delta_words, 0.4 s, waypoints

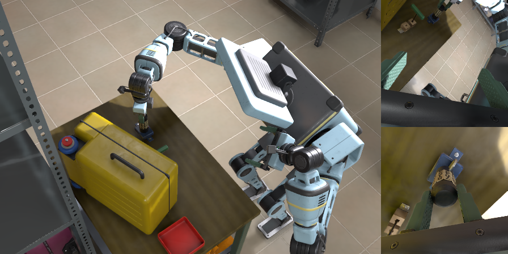R -142 1513 1123, 0 100 -1, 14 1 99, 37. L 267 1254 821, -60 55 58, 41 -42 81, 110. Base. Camera 1630, 3 82 58, 100 -4 0

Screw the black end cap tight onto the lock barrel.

R down 1 away 1 tipaway 1 cw 51 close 3 L right 0 B500500500
